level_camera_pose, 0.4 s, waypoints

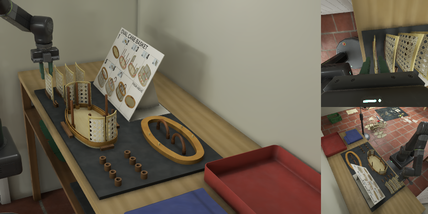R -471 716 1744, 0 100 -1, 89 0 46, 24. Base. Camera 824, 2 44 90, 100 -4 0
R382679686500600499589500546024 B500500500

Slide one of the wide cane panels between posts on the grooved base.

R382681686500600500589500546024
